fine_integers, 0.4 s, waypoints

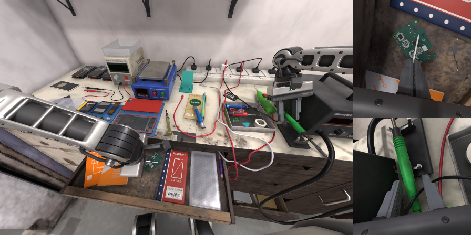R 372 -466 122, -53 -15 -83, 26 91 -33, 34. L 320 78 33, 27 -2 -96, -95 17 -27, 1. Base. Head -8 45. Camera 120 -11 432, 70 -10 -71, -14 -99 0
37153,-46641,12226,-4630,-25496,3470,3404,31962,7810,3271,-18889,22411,-2789,82,0,0,0,-1391,7849

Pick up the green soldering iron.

37148,-46745,12725,-4643,-25601,3338,3,31957,7832,3264,-19023,22307,-2746,0,44,-15,-6,-1394,7818
